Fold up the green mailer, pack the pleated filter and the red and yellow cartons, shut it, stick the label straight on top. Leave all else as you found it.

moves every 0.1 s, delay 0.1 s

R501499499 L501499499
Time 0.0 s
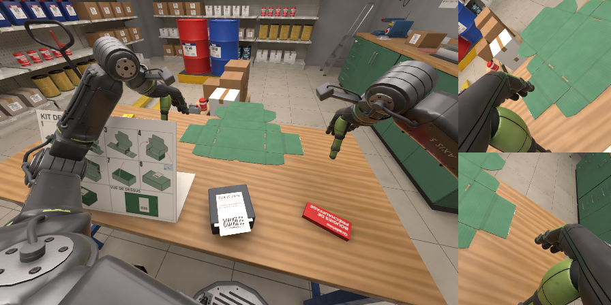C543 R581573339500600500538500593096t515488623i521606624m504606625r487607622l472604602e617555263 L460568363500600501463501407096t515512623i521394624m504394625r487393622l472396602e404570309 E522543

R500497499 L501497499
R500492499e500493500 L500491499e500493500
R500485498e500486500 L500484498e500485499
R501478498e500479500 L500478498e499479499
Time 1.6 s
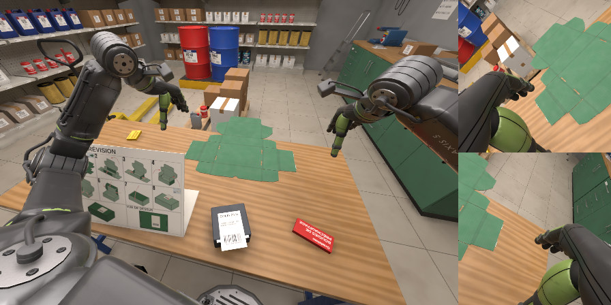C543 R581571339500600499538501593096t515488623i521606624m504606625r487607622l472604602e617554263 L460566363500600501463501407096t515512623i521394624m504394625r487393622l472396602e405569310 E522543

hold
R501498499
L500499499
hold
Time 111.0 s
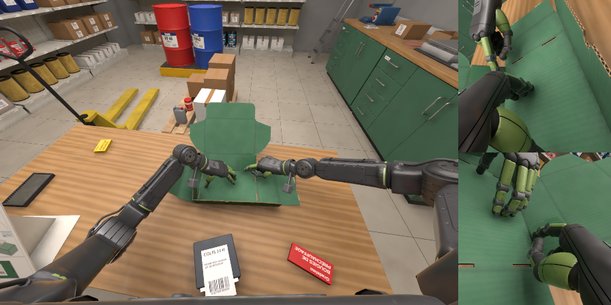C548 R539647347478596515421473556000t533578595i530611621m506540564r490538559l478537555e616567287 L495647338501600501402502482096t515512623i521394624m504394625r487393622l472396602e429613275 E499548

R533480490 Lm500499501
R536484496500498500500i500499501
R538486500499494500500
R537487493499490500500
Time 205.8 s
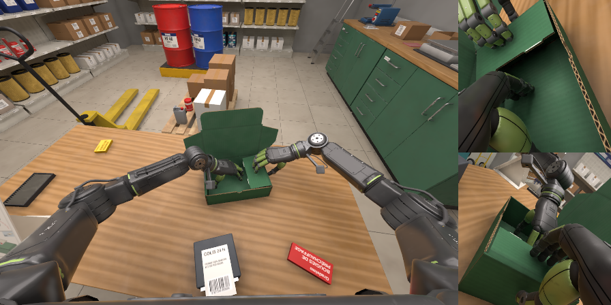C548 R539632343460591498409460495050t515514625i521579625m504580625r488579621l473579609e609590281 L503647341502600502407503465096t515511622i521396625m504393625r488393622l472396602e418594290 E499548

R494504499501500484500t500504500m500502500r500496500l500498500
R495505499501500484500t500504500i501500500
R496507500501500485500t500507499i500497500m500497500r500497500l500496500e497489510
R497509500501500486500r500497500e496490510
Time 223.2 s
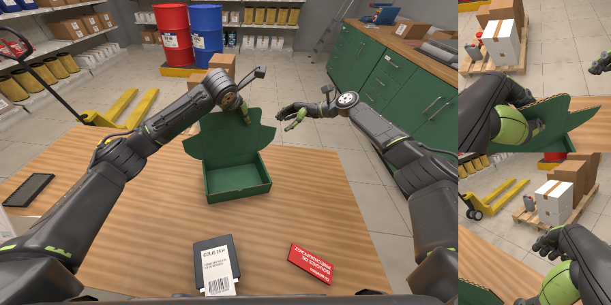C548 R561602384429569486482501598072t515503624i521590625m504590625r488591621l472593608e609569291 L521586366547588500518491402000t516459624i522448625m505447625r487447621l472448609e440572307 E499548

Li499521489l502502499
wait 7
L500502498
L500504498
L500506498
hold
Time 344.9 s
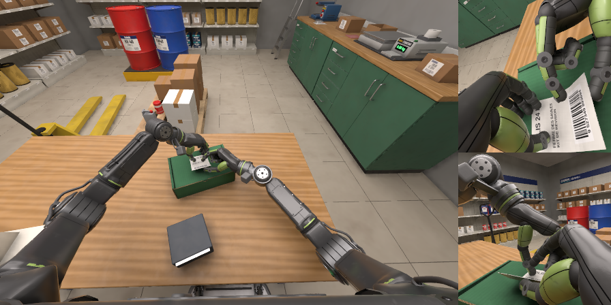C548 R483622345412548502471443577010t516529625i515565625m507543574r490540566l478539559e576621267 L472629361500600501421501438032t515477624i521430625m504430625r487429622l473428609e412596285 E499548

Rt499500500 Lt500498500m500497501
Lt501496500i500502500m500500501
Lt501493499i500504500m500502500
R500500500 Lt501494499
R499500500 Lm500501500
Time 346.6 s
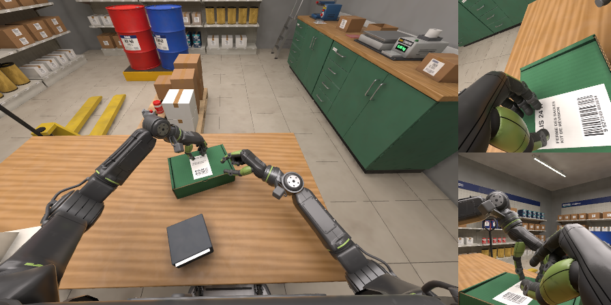C548 R505611334411545511471429564010t515529625i515565625m507543574r490540566l478539559e590621252 L471625360500600500421500438028t515474624i521431625m504431626r487429622l473428609e412595285 E499548

R547486509505498486500 L505478485
R546487511504498485500e537470514 L508488477
R545486512504498484500 L508498473
R545487513504498483500 L508505474
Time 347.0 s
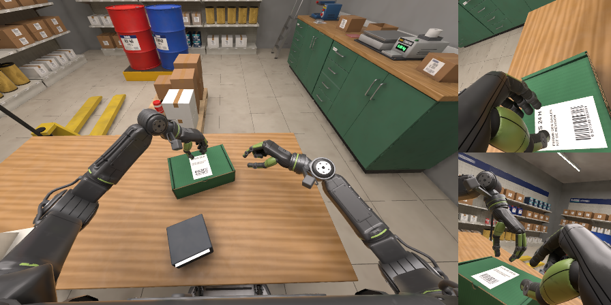C548 R525606338423562512455433558010t515529625i515565625m507543574r490540566l478539559e606611254 L473618353500600500421500438031t515476624i521430625m504430626r487429622l473428609e409593285 E499548

R534490510503498487500 L507511478
R516495504502499494500 L506515482
L504517485
L503517488
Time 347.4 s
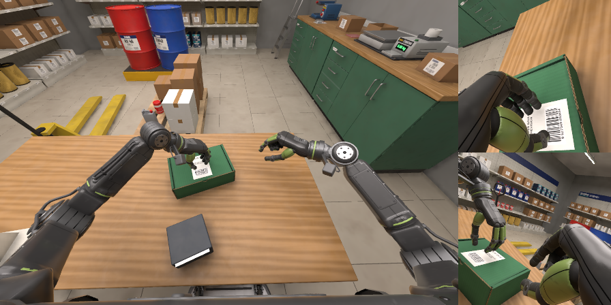C548 R537603341432573513444438555010t515529625i515565625m507543574r490540566l478539559e614602258 L476623344500600500421499438031t515476624i521430625m504430626r487429622l473428609e407597279 E499548

L502515493
L501513496
L500509498
L499505498
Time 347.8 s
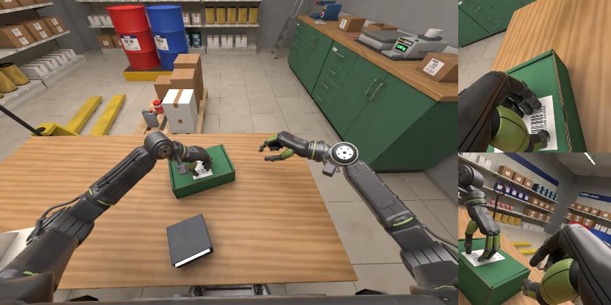C548 R537603341432572513444438555010t515529625i515565625m507543574r490540566l478539559e614602258 L477629342500600500421500438031t515476624i521430625m504431625r487429622l473428609e406600276 E499548

L498500500
L497493503
L495491511
L492496521
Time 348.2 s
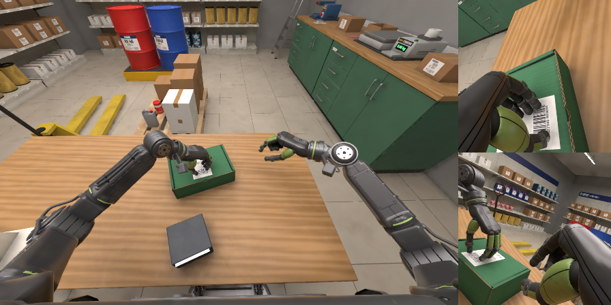C548 R537603341432572513444438555010t515529625i515565625m507543574r490540566l478539559e614602258 L476628343500600500421500438031t515476624i521430625m504430625r487429622l473428609e406600277 E499548

L492503520
L495508511
L498508502500500500500
hold
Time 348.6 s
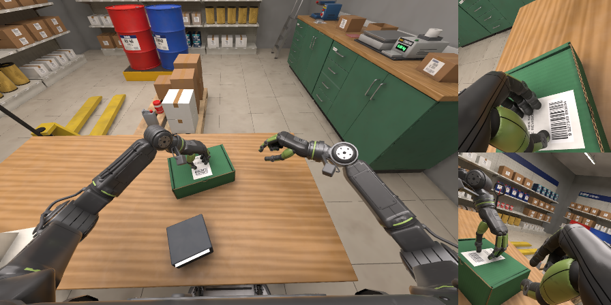C548 R537603341432572513444438555010t515529625i515565625m507543574r490540566l478539559e614602258 L474629350500600500421500439030t515476624i521430625m504431624r487429622l473428609e408598280 E499548

L498493499
L497472499
L489457496501499499500
L474460488502498498500
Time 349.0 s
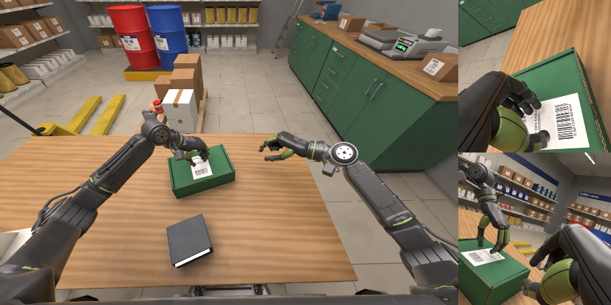C548 R537603341432572513444438555010t515529625i515565625m507543574r490540566l478539559e614602258 L473621350500600499421500438031t515476624i521430625m504430625r487429622l473428609e408596281 E499548

L461473482502498497500
R499498498 L453482479503498496500
L451487479503498496500
L450489479503497496500
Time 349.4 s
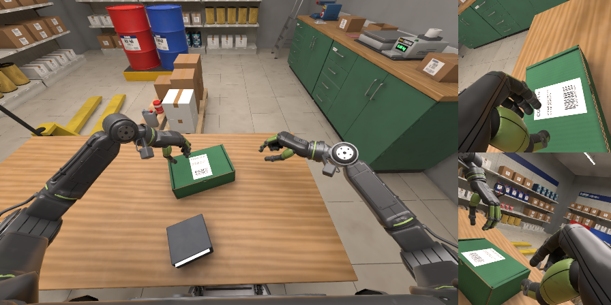C548 R537603341432572513444438555010t515529625i515565625m507543574r490540566l478539559e614602258 L459611344504600503423505436031t515476624i521430625m504430625r487429622l473428609e395591272 E499548

L452490480503497496500
L451489479503497496500
L451489479503498496500
L451489479503498496500
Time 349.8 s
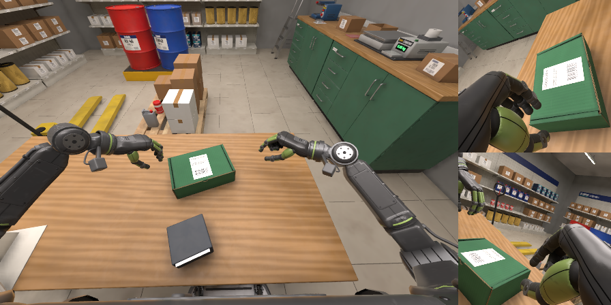C548 R537603341432572513444438555010t515529625i515565625m507543574r490540566l478539559e615602258 L438607336510599509427513433031t515476624i521430625m504430625r487429622l473428609e381583253 E499548

L463491484503498497500e481459464
L483495492
hold
hold
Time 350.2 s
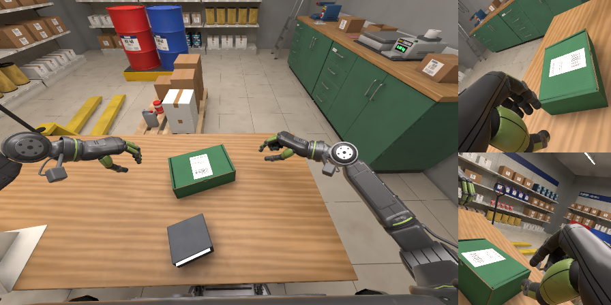C548 R537603342432573513444438555010t515529625i515565625m507543574r490540566l478539559e615602259 L423603330514598514429520432031t515476624i521430625m504430625r487429622l473428609e373569239 E499548

hold
hold
hold
R501498497 L500499497
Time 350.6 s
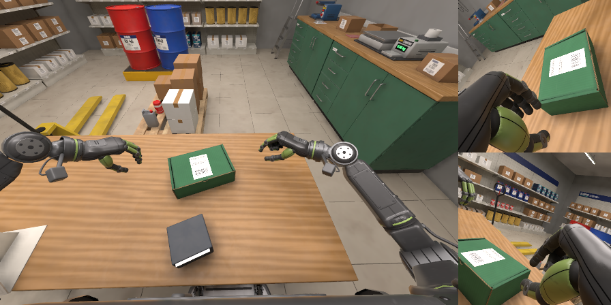C548 R537603341432573513444438555010t515529625i515565625m507543574r490540566l478539559e615602258 L423603330514598513429519432031t515476624i521430625m504430625r487429622l473428609e373569239 E499548

hold
hold
hold
E507499
R500499499 E526495
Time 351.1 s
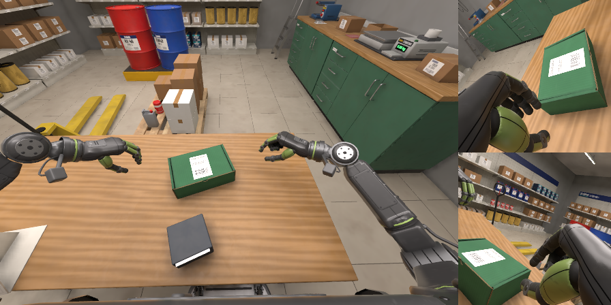C548 R537603341432573513444438555010t515529625i515565625m507543574r490540566l478539559e615602258 L423604329514598513429519432031t515476624i521430625m504430625r487429622l473428609e373569238 E499548

E556489
E589482
E618477
E639473
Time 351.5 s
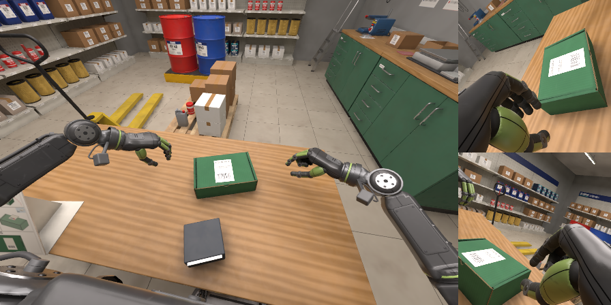C545 R565604328438573530460438567010t515529625i515565625m507543574r490540566l478539559e619603228 L451605346517598509414519453031t515476624i521430625m504430625r487429622l473428609e380570271 E514545

E650470
E651470
E642472
E621476
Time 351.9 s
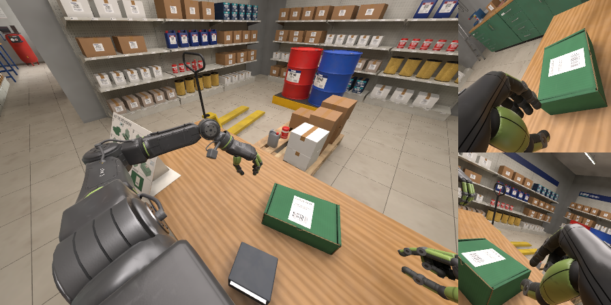C539 R609606280463573558501438578010t515529625i515565625m507543574r490540566l478539559e602606166 L523607355519598499402519505031t515476624i521430625m504430625r487429622l473428609e422572329 E546539

E592482
E557489
hold
hold
